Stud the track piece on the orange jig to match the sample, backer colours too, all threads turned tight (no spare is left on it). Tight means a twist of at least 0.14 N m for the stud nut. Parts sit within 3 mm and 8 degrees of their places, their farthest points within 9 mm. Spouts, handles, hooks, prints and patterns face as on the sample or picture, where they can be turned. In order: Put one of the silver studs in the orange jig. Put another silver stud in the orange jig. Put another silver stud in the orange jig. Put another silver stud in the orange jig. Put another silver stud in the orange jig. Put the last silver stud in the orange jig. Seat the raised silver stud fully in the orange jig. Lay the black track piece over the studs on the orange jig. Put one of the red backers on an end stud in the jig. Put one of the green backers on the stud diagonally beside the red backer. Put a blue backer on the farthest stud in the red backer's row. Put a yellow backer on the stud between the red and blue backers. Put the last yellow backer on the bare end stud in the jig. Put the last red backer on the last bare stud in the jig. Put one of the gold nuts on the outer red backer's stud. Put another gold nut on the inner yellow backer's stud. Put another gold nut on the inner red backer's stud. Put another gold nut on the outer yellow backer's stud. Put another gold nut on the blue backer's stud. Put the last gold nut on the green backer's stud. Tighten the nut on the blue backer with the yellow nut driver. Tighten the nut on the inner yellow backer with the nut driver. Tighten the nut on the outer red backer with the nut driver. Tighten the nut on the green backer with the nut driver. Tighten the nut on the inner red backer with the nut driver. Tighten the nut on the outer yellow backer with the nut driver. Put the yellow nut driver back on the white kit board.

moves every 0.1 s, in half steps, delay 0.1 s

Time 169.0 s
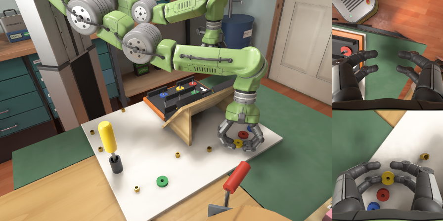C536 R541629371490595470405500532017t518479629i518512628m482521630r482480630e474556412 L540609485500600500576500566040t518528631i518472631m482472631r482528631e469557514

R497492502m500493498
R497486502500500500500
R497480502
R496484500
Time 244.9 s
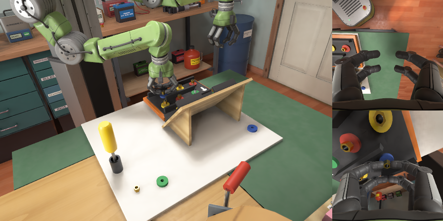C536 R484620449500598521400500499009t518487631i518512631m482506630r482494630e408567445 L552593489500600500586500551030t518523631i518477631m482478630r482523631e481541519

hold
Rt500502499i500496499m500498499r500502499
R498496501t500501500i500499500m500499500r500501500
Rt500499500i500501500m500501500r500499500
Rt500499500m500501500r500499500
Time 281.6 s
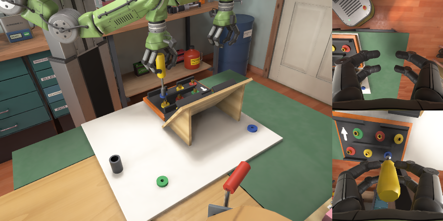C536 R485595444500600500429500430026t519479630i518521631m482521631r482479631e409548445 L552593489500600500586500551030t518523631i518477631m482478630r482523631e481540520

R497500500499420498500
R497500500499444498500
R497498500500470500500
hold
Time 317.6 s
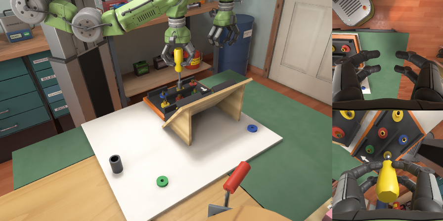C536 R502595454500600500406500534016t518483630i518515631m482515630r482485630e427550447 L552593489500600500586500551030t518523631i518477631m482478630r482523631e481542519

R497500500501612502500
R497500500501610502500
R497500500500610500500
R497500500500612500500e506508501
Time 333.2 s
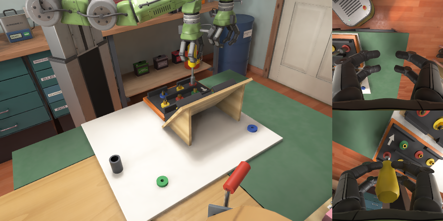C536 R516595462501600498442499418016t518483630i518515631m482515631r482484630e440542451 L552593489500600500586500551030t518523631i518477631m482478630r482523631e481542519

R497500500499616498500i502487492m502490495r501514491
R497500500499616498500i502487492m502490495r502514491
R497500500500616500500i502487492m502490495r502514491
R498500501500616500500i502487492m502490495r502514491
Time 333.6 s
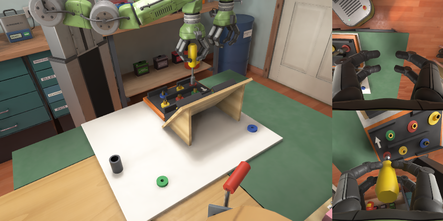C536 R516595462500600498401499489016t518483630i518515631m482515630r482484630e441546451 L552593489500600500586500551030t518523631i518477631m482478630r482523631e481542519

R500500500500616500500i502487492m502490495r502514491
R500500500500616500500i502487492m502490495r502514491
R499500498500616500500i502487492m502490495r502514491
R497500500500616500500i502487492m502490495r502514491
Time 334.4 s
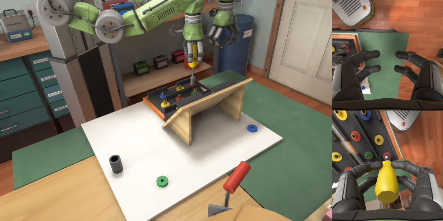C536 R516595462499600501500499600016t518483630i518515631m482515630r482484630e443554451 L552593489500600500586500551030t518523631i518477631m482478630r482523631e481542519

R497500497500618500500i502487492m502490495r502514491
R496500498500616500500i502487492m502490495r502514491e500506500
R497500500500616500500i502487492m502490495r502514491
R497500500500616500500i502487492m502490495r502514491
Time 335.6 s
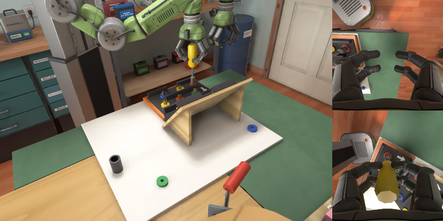C536 R516595462501600501585500447016t518483630i518515631m482515630r482484630e444560451 L552593490500600500586500551030t518523631i518477631m482478630r482523631e481541519

Ri502487492m502490495r502514491
Ri502487492m502490495r502514491
Rt500503499i501493497m501495498r501507496
R499498498500498500500t500500501i500499500m500499500r500501500
R497498500500496500500t500499500i500501500m500501500r500499500
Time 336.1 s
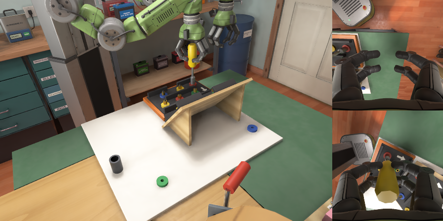C536 R516595462502600500584499445016t518483630i518515631m482515630r482484630e444560451 L552593489500600500586500551030t518523631i518477631m482478630r482523631e481541519

R496498498501496502500t500498500i500502500m500502500r500498500
R497498500501490502500t500497500i500503500m500503500r500497500
R497498500500478500500t500497500i500504500m500504500r500497500
R497498500500458500500t500497500i500504500r500497500
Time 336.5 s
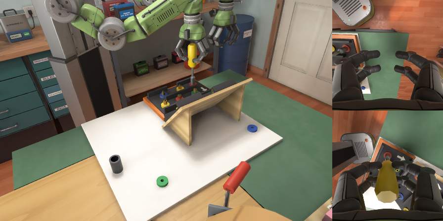C536 R516595462501600501586500449019t518481630i518517631m482516631r482482631e444559451 L552593489500600500586500551030t518523631i518477631m482478630r482523631e481541519

R497498500498434501500i500504500m500504500
R497498500500412500500t500499500i500502500
R497498500500398500500
R496498498500390500500
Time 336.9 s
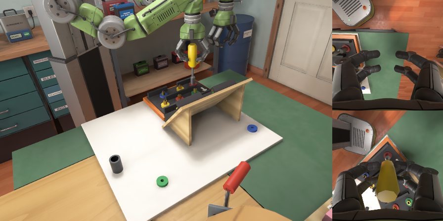C536 R516595462500600500600500491026t518478630i518521631m482520631r482479631e444558451 L552593490500600500586500551030t518523631i518477631m482478630r482523631e481541520

R497498500500386500500
R497500500502386499500
R497498500502388499500
R497498500500388500500
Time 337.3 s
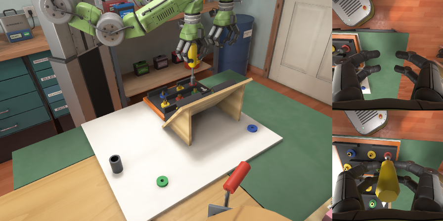C536 R516595462500600501575500567026t518478630i518521631m482521631r482479631e443555451 L552593489500600500586500551030t518523631i518477631m482478630r482523631e481541519

R497498500499386498500
R497500500502386499500
R497498500502386499500
R497498500500386500500
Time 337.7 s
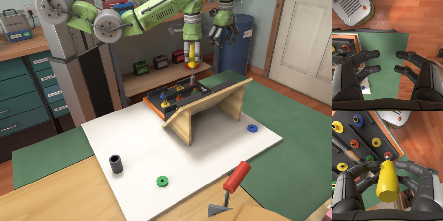C536 R516595462500600501502499600026t518478630i518521631m482521631r482479631e442552451 L552593490500600500586500551030t518523631i518477631m482478630r482523631e481541519

R497498500499386498500
R497500500499388498500
R497498500502388499500
R497498500502388499500
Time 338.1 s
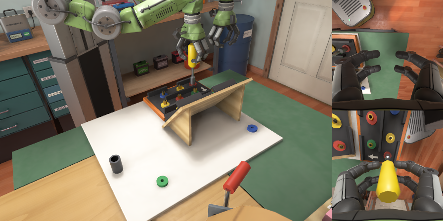C536 R516595462500600500428500569026t518478630i518521631m482521631r482479631e441549451 L552593489500600500586500551030t518523631i518477631m482478630r482523631e481541519

R497498500500386500500
R499498498499386498500
R497500500502386499500
R496500498502386499500
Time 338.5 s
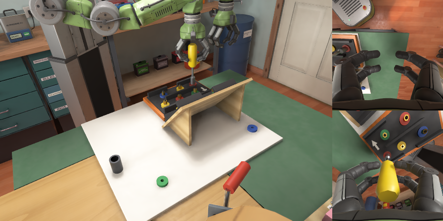C536 R516595462500600500400500494026t518478630i518521631m482521631r482479631e441546451 L552593489500600500586500551030t518523631i518477631m482478630r482523631e481541519

R497498500500386500500
R497498500499388498500
R497498500500388497500
R497498500502390499500
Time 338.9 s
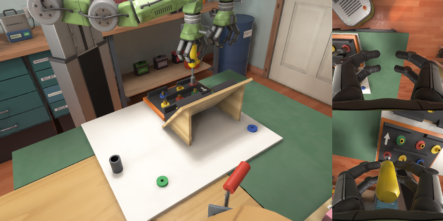C536 R516595462500600500436500423026t518478630i518521631m482521631r482479631e440542451 L552593489500600500586500551030t518523631i518477631m482478630r482523631e481541519

R499498498500396500500
R497498500500410500500
R497498500500432500500
R497498500502458499500
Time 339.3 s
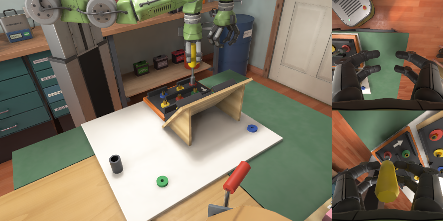C536 R516595462500600500505500400026t518478630i518521631m482521631r482479631e440539450 L552593489500600500586500551030t518523631i518477631m482478630r482523631e481541519

R497500500502482499500
hold
hold
hold
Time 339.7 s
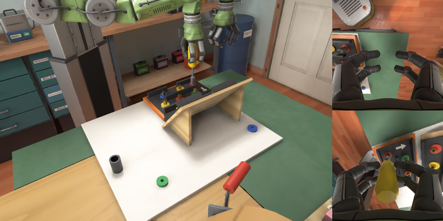C536 R516595462500600501524501403026t518478630i518521631m482521631r482479631e439539450 L552593489500600500586500551030t518523631i518477631m482478630r482523631e481541519

Rt500506500i500494500m500495500r500505500
R497500500
Rt500505500m500495500r500505500
Rt500503500i500494499m500495500r500505500
R497498500500510500500t500498500i500499499m500495500r500502500
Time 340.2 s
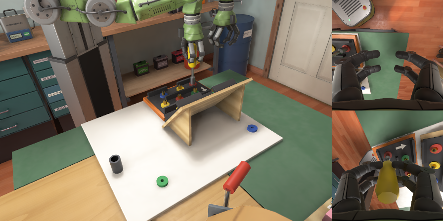C536 R516595462500600501524501403016t518484631i518516631m482517631r482484631e439539450 L552593489500600500586500551030t518523631i518477631m482478630r482523631e481541519

R499500498500524500500t500501498i500495497m500495497r500505497
R499500498500548500500t500507495i500486492m500487492r500514492
R497498500500568500500t500510494i500483490m500485490r500517490
R497498500500586500500t500511494i500482490m500484490r500518490
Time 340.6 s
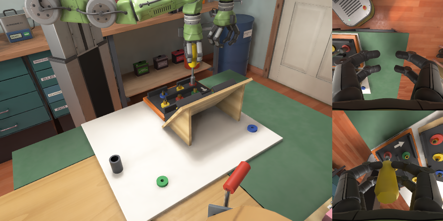C536 R516595462500600501500501400016t518483630i518515631m482515631r482484631e440540450 L552593489500600500586500551030t518523631i518477631m482478630r482523631e481541519

R497498500498598501500t500512493i500480488m500482488r500520488
R497498500498606501500t500513492i500478486m500480487r500522486
R497498500500606500500t500513492i500478485m500479486r500522485
R497498500500606500500i500478486m500480486
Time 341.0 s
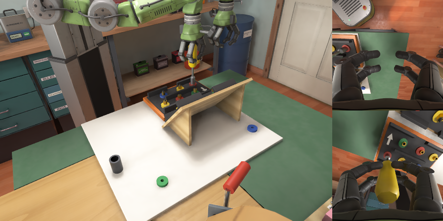C536 R516595462500600500434500425015t519484630i518515631m482515631r482484631e440543450 L552593489500600500586500551030t518523631i518477631m482478630r482523631e481541519

R497498500500606500500r500522486
R497498500500606500500
R497498500500606500500
R497498500500606500500t500511493i500479487m500481488r500521487
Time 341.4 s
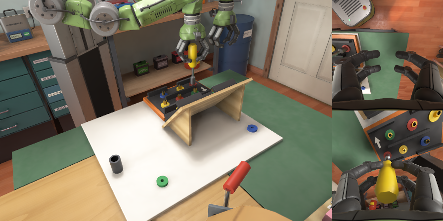C536 R516595462500600501400500492014t519484630i518515631m482515631r482484631e440546450 L552593489500600500586500551030t518523631i518477631m482478630r482523631e481541519

R497498500500606500500
R497498500498606501500
R497498500498606501500t499510494i500480488m500482488r500521487
R497498500500606500500t499509494i500481488r500520487
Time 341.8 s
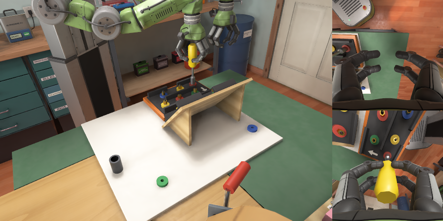C536 R516595462500600500423500564013t519485630i518515631m482514630r482484631e441550451 L552593490500600500586500551030t518523631i518477631m482478630r482523631e481541520

R499498498500606500500
R499498498500606500500m500483489r500519488
R497498500500606500500
R497498500500606500500
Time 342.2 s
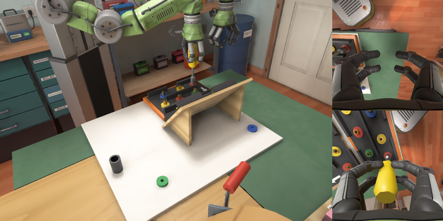C536 R516595462500600500489500599013t519485630i518515631m482514631r482484631e442553451 L552593489500600500586500551030t518523631i518477631m482478630r482523631e481541520

R497498500500606500500t499508494i500482489
R497498500500606500500
R497498500500606500500
R497500500500606500500
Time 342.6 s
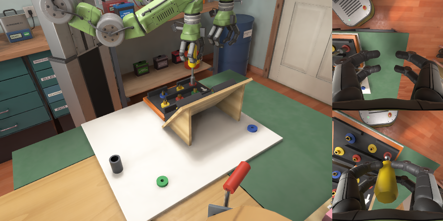C536 R516595462500600500561500579014t519484630i518514631m482515630r482484631e443556451 L552593489500600500586500551030t518523631i518477631m482478630r482523631e481541520

R497498500500606500500e504502499
R497498500500606500500
R497498500500606500500
R497498500500606500500
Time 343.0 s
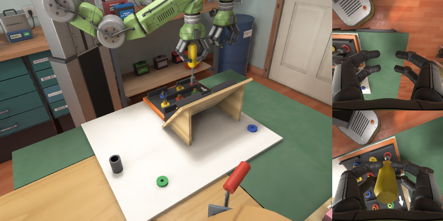C536 R516595462500600500599500514014t519484630i518514631m482515631r482484631e444557451 L552593489500600500586500551030t518523631i518477631m482478630r482523631e481541520

R497498500500606500500
R497498500500598500500
R497498500500584500500
R497498500500564500500
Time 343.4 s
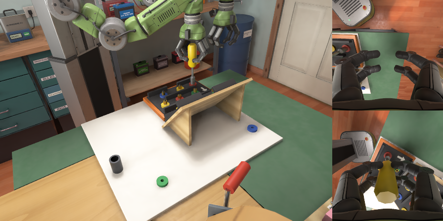C536 R516595462500600500583500444014t519484630i518514631m482515630r482484631e444560451 L552593489500600500586500551030t518523631i518477631m482478630r482523631e481541520

R497498500500546500500
R496498498500524500500
hold
R497498500t500510494r501520487
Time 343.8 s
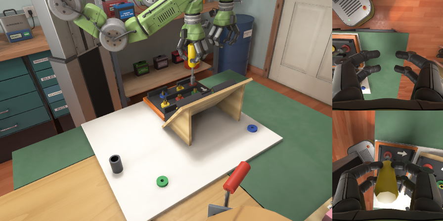C536 R516595462500600500564501423014t519484630i518514631m482515631r482484631e445560451 L552593490500600500586500551030t518523631i518477631m482478630r482523631e481541520

Re496492498
hold
Rt499508495i501484491m501485491r501518489
Rt500504497i500490494m500491494r500512493
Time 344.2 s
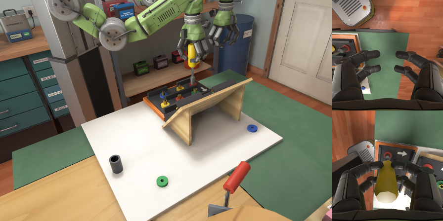C536 R516595462500600500564501423014t519485630i518515631m482514631r482484631e445560451 L552593489500600500586500551030t518523631i518477631m482478630r482523631e481541520

Rt500502499i500496498m500497498r500504498
R497496500t500499500i500501500m500501500r500499500
R497496500500496500500
R497496500500492497500t500498500i500502500m500502500r500498500
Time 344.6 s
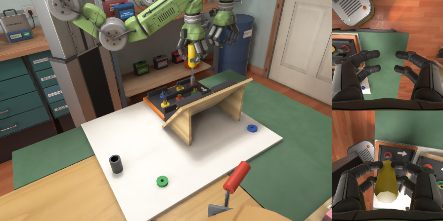C536 R516595462499600500565501424015t519484630i518515631m482515631r482483631e445560451 L552593490500600500586500551030t518523631i518477631m482478630r482523631e481541520

R497498500500484497500t500497500i500503500m500503500r500497500
R497498500500470500500t500495500i500506500m500506500r500495500
R497498500500446500500m500505500r500497500
R497498500499422498500t500498500i500503500m500503500
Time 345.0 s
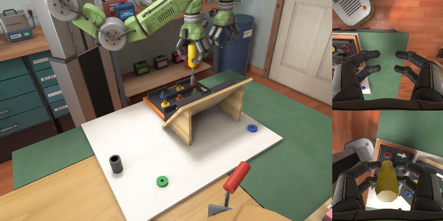C536 R516595462500600500577500436023t519480630i518519631m482519631r482480631e444560451 L552593490500600500586500551030t518523631i518477631m482478630r482523631e481541520

R497500500499404498500
R497498500500392500500
R497498500500386500500
R497498500500384500500
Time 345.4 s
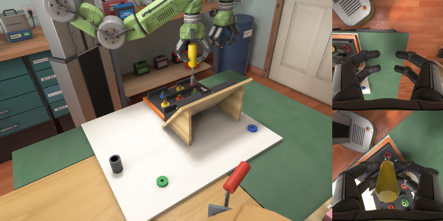C536 R516595462500600500600500502026t519479630i518521631m482521631r482479631e444558451 L552593490500600500586500551030t518523631i518477631m482478630r482523631e481541520

R496500498500384500500
R497498500500386500500
R497498500499386498500
R497498500499386498500
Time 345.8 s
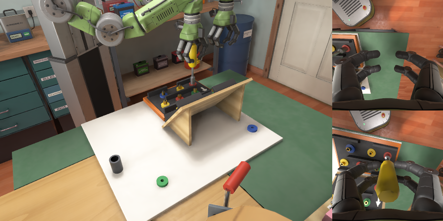C536 R516595462500600500566500576026t519479630i518521631m482521631r482479631e443556451 L552593489500600500586500551030t518523631i518477631m482478630r482523631e481541520

R497500500500384500500
R497498500500384500500
R499498498500386500500
R497498500499386498500
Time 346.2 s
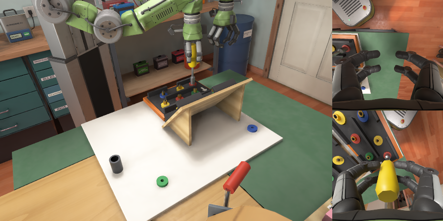C536 R516595462500600500487500599026t519479630i518521631m482521631r482479631e442553451 L552593489500600500586500551030t518523631i518477631m482478630r482523631e481541520

R497500500499384498500
R497498500500384500500
R497498500500384500500
R497498500499386498500
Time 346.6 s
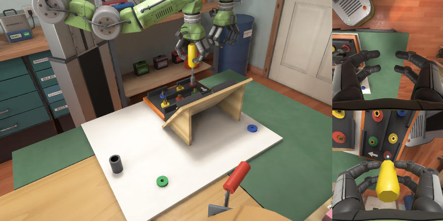C536 R516595462500600500418500557026t519479630i518521631m482521631r482479631e441550451 L552593489500600500586500551030t518523631i518477631m482478630r482523631e481541520

R497498500499386498500
R497498500500384500500
R497498500500384500500
R496500498500386500500
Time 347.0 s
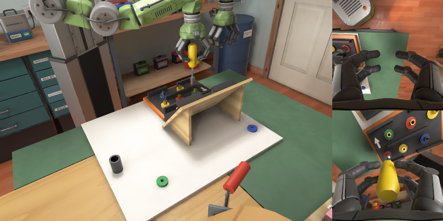C536 R516595462500600500403500477026t519479630i518521631m482521631r482479631e441546451 L552593489500600500586500551030t518523631i518477631m482478630r482523631e481541520

R497498500499386498500
R497498500500386500500
R497498500500390500500
R499498498500400500500
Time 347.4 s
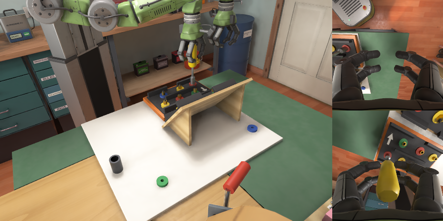C536 R516595462500600500451500413026t519479630i518521631m482521631r482479631e440543451 L552593489500600500586500551030t518523631i518477631m482478630r482523631e481541519

R499498498502422499500
R497500500502446499500
R497500500500470500500
Re497468500
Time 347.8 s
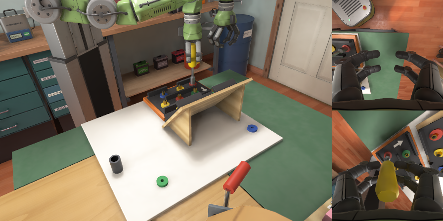C536 R516595462500600500500500400026t519479630i518521631m482521631r482479631e440540450 L552593489500600500586500551030t518523631i518477631m482478630r482523631e481541519

Re497470500
hold
hold
Rt500504501i500497500m500497500r500503500
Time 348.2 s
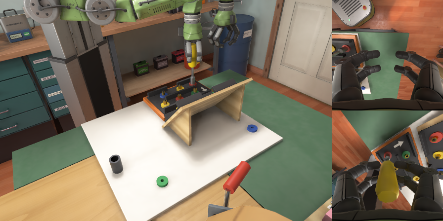C536 R516595462500600500502500400026t519479630i518521631m482521631r482479631e440537450 L552593489500600500586500551030t518523631i518477631m482478630r482523631e481541519

R497500500t500506501i500494500m500495500r500506500
Rt500506500m500495500
R497500500500502500500i500494500m500495500r500506500
R497500500500510500500t500502500i500495500m500495500r500503500
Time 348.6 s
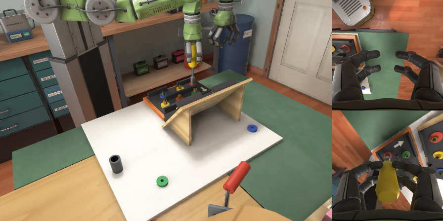C536 R516595462500600500502500400016t519484631i518516631m482517631r482483631e440537451 L552593489500600500586500551030t518523631i518477631m482478630r482523631e481541519

R497500500500524500500t500500499i500496498m500496498r500504498
R497500500500546500500t500505495i500488492m500488493r500513492
R497500500500568500500t500511492i500480486m500481487r500521486
R497498500499588498500t499512492i500479485m500480486r500523484e500510500
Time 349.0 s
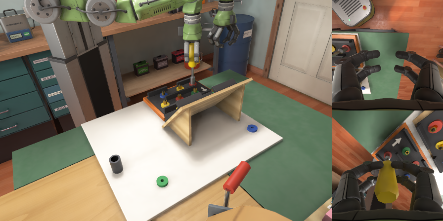C536 R516595462500600500478500403014t519485630i518515631m482515631r482484631e440538451 L552593489500600500586500551030t518523631i518477631m482478630r482523631e481541519

R497498500500600497500t499511493i500479486m500480487r500523485
R497498500502606499500i500480487m500481488r500522486
R497498500500608500500
R497498500500606500500t500511493r500521486
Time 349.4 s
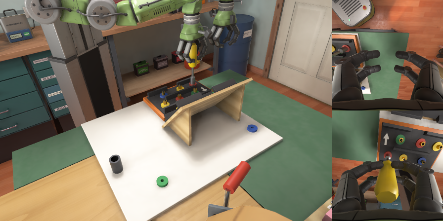C536 R516595462501600500419501442014t519485630i518515631m482515630r482484631e439541450 L552593489500600500586500551030t518523631i518477631m482478630r482523631e481541519

R497498500500606500500i500481487m500482488
R499498498500608500500t500510494i500481488r500521487
R497498500500608500500m500482489
R497498500500606500500m500483489
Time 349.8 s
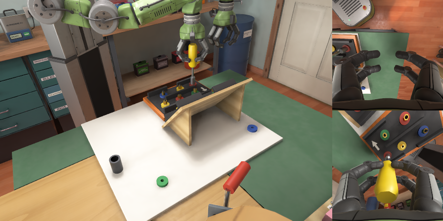C536 R516595462501600500401501516013t519485630i518515631m482515630r482484631e440545451 L552593489500600500586500551030t518523631i518477631m482478630r482523631e481541519

R497498500500606500500
R497498500502606499500
R497498500502606499500
R499498498500606500500i500482488r500520487e507508502
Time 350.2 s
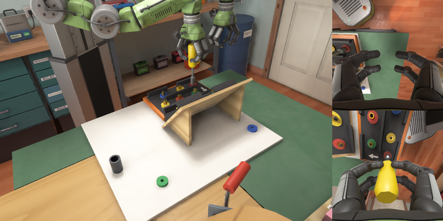C536 R516595462501600500440501580013t519485630i518515631m482515630r482484631e440549451 L552593489500600500586500551030t518523631i518477631m482478630r482523631e481541520

R498498501501608502500
R497498500500608500500
R497498500502608499500
R497498500502606499500
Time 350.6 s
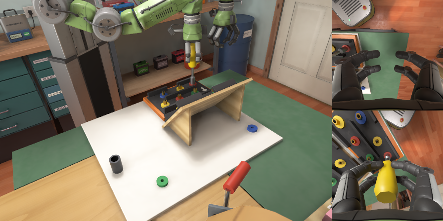C536 R516595462500600499514500599013t519485630i518515631m482515630r482484631e441551451 L552593489500600500586500551030t518523631i518477631m482478630r482523631e481541519

R499498498500606500500
R499498498500606500500
R497498500502608499500
R497498500502608499500t499508495
